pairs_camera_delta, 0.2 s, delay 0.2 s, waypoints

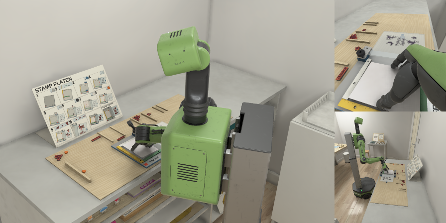R -124 157 1813, -46 53 71, 69 -29 66, 54, tips 15 1 125, 15 95 126, 6 45 63, -10 42 56. Base. Camera 1067, 2 -87 -49

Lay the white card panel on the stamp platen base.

position x=+0 y=+2 z=+1 rotation rx=-0.1 ry=-0.1 rz=+0.0 grip=-15 thumb thumb_x=+0 thumb_y=+7 thumb_z=+1 index index_x=+0 index_y=-8 index_z=+1 middle middle_x=+0 middle_y=+0 middle_z=+0 ring ring_x=+0 ring_y=+0 ring_z=+0 | base forward=+0 left=+0 turn_left=+0.0
